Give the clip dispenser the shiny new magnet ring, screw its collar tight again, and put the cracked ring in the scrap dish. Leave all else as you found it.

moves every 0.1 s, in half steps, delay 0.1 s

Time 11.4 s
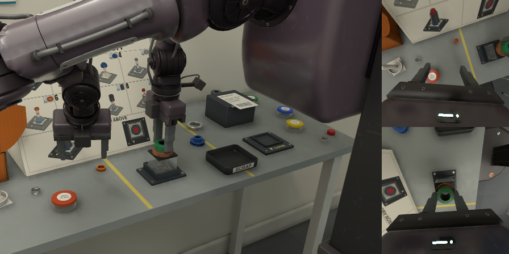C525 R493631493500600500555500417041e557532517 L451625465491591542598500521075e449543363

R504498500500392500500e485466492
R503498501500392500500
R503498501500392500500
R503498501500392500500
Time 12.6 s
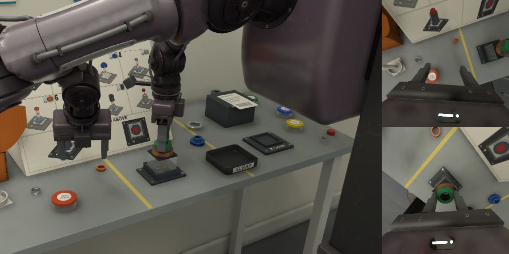C525 R493631494500600500498500600041e550516513 L451625465491591541598500521075e449543363

R504498498500392500500e497506499
R504498498500392500500e498504501
R502498499498392501500e497500495
R504498498500398500511e495500496 Le499510503
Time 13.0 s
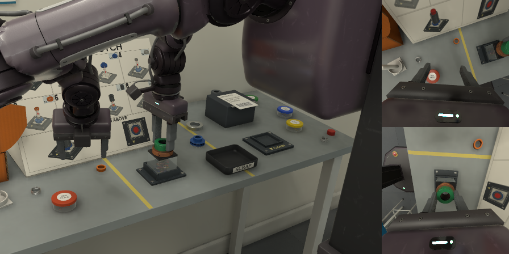C525 R493631494500600500426500567041e550516513 L451625465491590542598500521075e449542363

R504498498500436500500
hold
hold
hold
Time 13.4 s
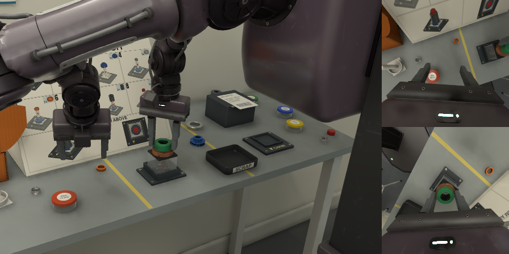C525 R493631493500600500403500524052e550515512 L451625465491591541598500521075e449543363

hold
R503498501500508500500
R502498499500546500500
R502498499500588500500
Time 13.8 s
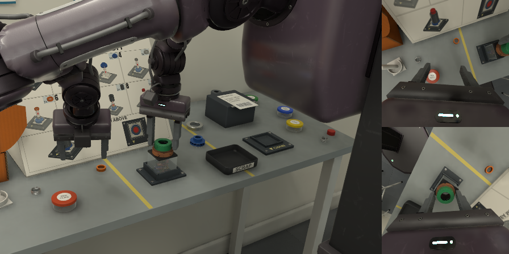C525 R493631494501600500405500531052e550515512 L451625465491591542598500521075e449543363

R504498500500606500500
R504498500500608500500
R502500499500608500500
R502500499500610500500
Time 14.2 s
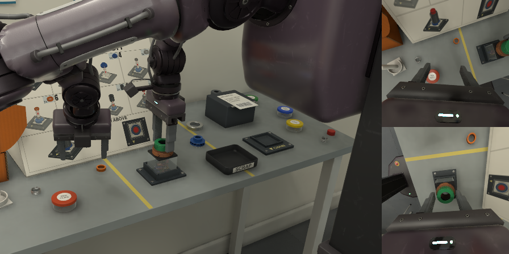C525 R493630494501600499455501589052e553523516 L451625465491591541598500521075e449543363

R504498498500610500500
R504498500500608500500
R502500499500608500500
R502500499502610499500
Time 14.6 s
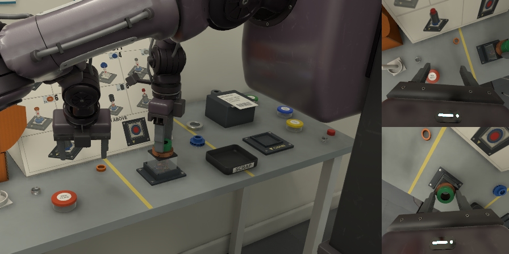C525 R493631494500600499536501593052e556530517 L451625465491590542598500521075e449543363

R504498498502610499500
R502498499501608502500e506522499
R503498501501608502500e502508499
R504498500500608500500e496500497
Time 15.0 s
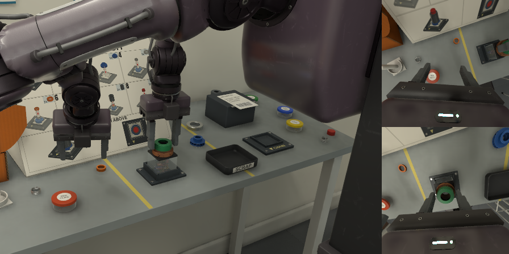C525 R493631493500600500593500536052e558537518 L451625465491591542598500521075e449543363

R502498499500610500500e496498497
R502500499500610500500e494498497
R502498499500610500500e495502496
R504498498500610500500e499498498
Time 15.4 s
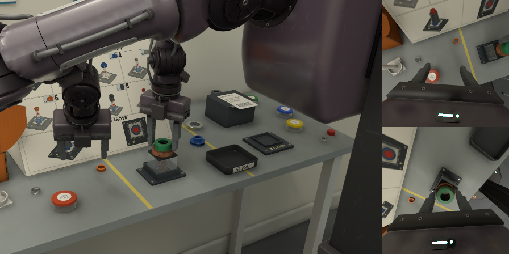C525 R493631494500600500594500465052e558537518 L451625465491591541598500521075e449543363

R504500500500610500500e496498497
R503498501500608500500e499500498
R502498499500610500500e495500496
R504500498500610500500e495502496
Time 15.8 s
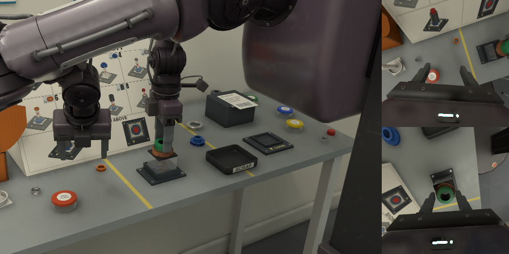C525 R493630494500600500527500404052e558537518 L451625465491591542598500521075e449543363

R504498498500610500500e496500497
R503498501500610500474
R503498501500608500500
R504500500500602500500e504522495
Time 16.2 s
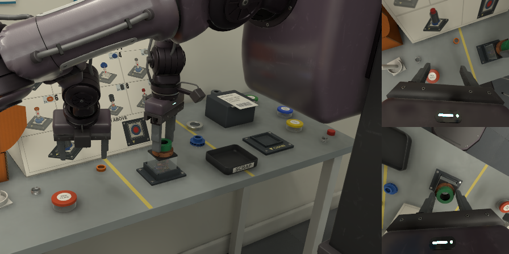C525 R493631494500600500447501415052e558538517 L451625465491591542598500521075e449543363

R504498500500564500500
R502498499
hold
hold
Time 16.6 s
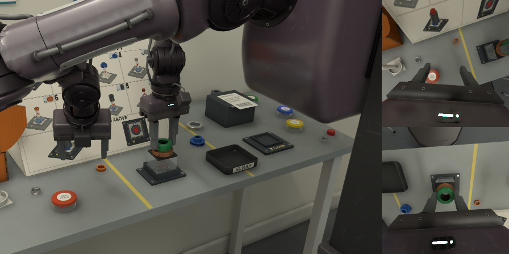C525 R493631494501600500419501442041e559541517 L451625465491591542598500521075e449543363

hold
R503498501501500502500
hold
hold
R504498498
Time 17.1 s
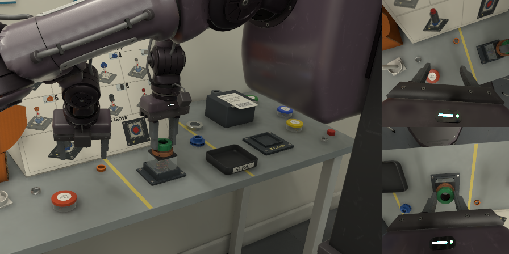C525 R493631494500600500419500441041e559541517 L451625465491591541598500521075e449543363

R504498498500476500500
R504498498500430500500
R502498499500400500500
R502498499500392500500
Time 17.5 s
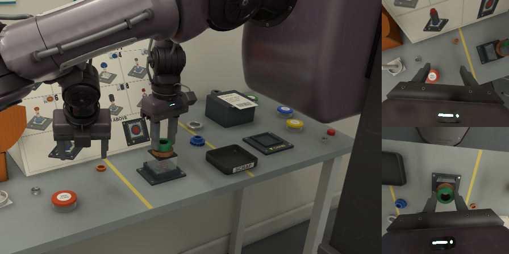C525 R493631494500600500435500424041e559539517 L451625465491591542598500521075e449543363

R502498499500392500500e488468499
R504498498500390500500
R504498498500390500500
R504498498500390500500e489466497
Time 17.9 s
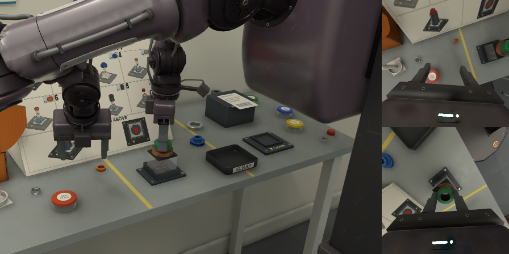C525 R493630494500600501513501401041e557533517 L451625465491591542598500521075e449543363

R504498498500390500500
R504498498499390498500
R504498498499392498500e482464487
R504498498500392500500
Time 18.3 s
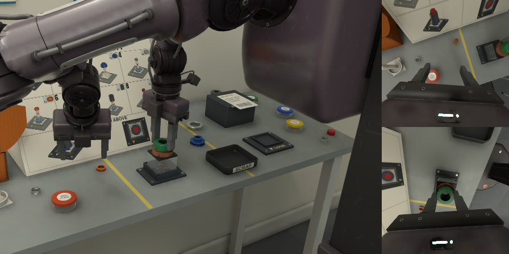C525 R493630494499600500582501443041e555526517 L451625465491591542598500521075e449543363

R504498498500390500500
R504498498500390500500
R504498498500390500500
R504498498500392500500e488480486
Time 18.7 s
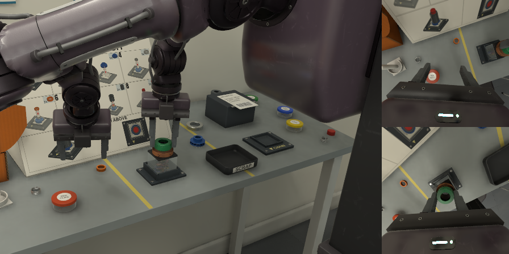C525 R493630494500600500598501522041e552518514 L451625465491591541598500521075e449543363

R504498498500392500500e491494491 Le499502503
R504498500500390500500e499506498
R503498501500390500500e496506497 Le500500504
R504498500500392500500e495500496
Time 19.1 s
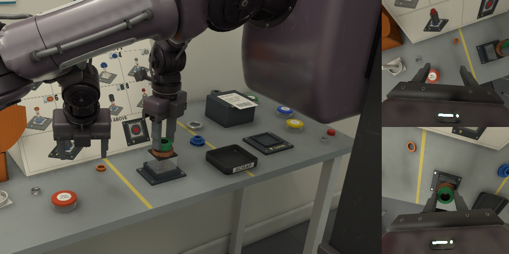C525 R493630493500600500549500587041e550515513 L451625465491590542598500521075e449543363

R502498499500392500500e496504497
R504500498500390500500e498506501
R504498500500390500500e498502501
R504498500500390500500e497498499
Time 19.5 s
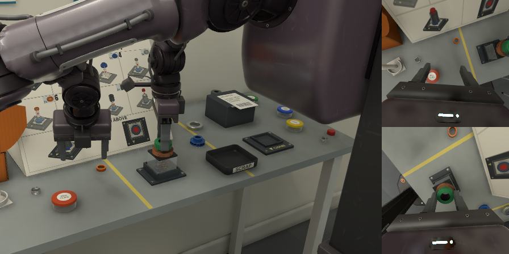C525 R493630493500600500469500595041e550515513 L451625465491591541598500521075e449543363

R504498500500390500500e499506498
R504498498500390500500e499506498
R504498498499416498511
R504498498499460498500e496504497
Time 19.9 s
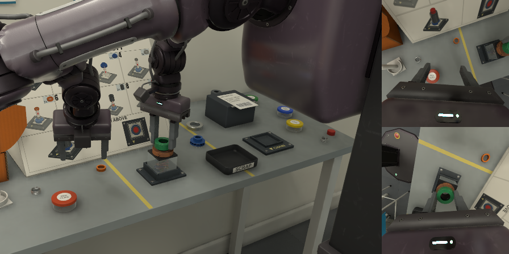C525 R493630494500600501413500550041e550515513 L451625465491591541598500521075e449543363

hold
hold
R503498501
hold
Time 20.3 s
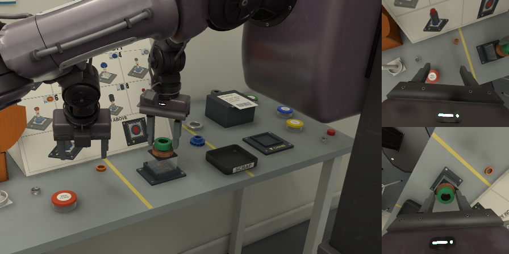C525 R493630493501600500403501524052e550516513 L451625465491591542598500521075e449543363

R503500501500524500500
R503500501500568500500
R503498501501600502500
R503498501501610502500
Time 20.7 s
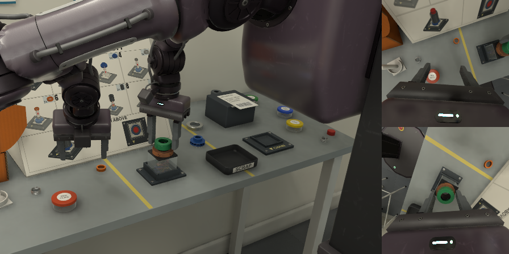C525 R493630493501600500411501546052e551518514 L451625465491591542598500521075e449543363

R504498498500608500500
R504498498500608500500
R502500499500610500500
R502500499500610500500
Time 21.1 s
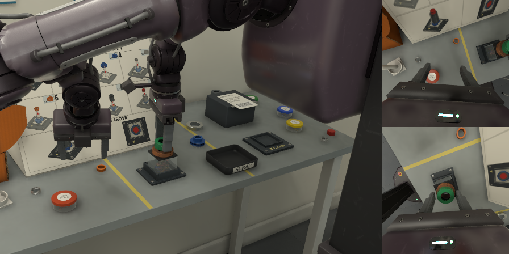C525 R493630493501600500474500597052e554526517 L451625465491591542598500521075e449543363

R502498499500608500500
R503498501501608502500
R504498500501608502500
R504500498500610500500e503522496
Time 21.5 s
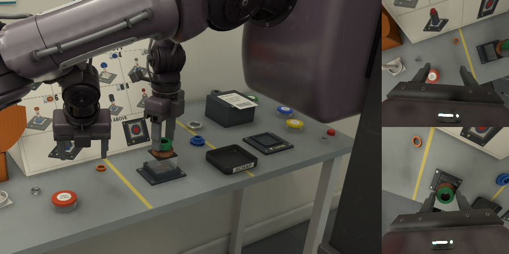C525 R493630494500600499554500584052e557533518 L451625465491591542598500521075e449543363

R502500499500610500500e498504496
R502498499500608500500e496498497
R502498499500608500500e495504496
R503498501500610500500e496500497
